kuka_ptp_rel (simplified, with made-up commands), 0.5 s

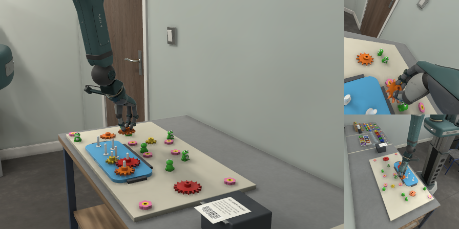R joints -35 62 107 -26 0, 493 322 98, 1 0 -100, 82 58 1, 12, tips 15 31 124, 24 59 125, 6 59 125. Torso joints 857. Base. Camera 212 -945 503, 32 91 -27, 94 -34 0

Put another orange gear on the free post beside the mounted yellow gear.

PTP_REL {A1 5.23, A2 -2.33, A3 16.40, A4 -14.33, A5 0.26}
GRIP(0.0)
